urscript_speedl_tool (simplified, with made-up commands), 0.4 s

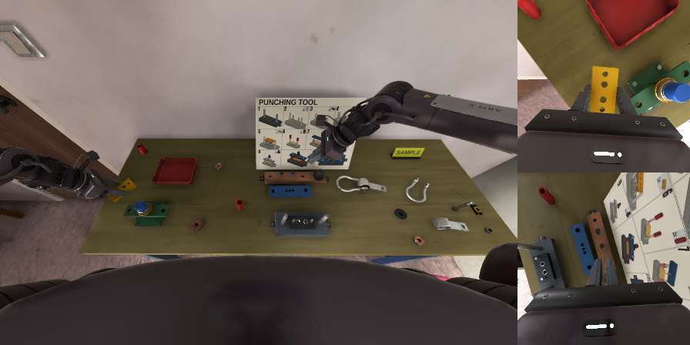R 192 499 381, -41 91 9, 20 0 98, 7. L -521 580 299, 22 94 27, 78 0 -63, 46. Base. Head 0 57. Camera 653, 0 84 54, 100 0 0

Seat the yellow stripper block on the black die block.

right: speedl(in_tool([0.000, 0.000, 0.000, 0.00, 0.00, 0.00]), a=5)
right: rq_move(236)
left: speedl(in_tool([0.134, 0.177, -0.064, -0.10, -0.01, 0.29]), a=5)
left: rq_move(171)
set_base([0.000, 0.000, 0.000])
set_head([0.00, 0.00])
